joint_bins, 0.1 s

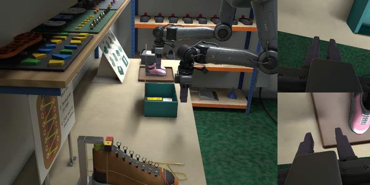R joints -3 -1 9 93 5 -90 -19, 409 -306 105, 0 1 -100, 10 -100 -1, 46. L joints -22 13 -22 117 55 -93 -25, 266 229 141, 0 0 -100, 9 -100 0, 19. Torso joints 694. Base. Camera 330 1507 739, 10 -91 -41, -99 -12 1

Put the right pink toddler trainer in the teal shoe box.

136 131 142 117 123 130 119 124 128 128 128 128 128 128 128 53 128 128 128 128
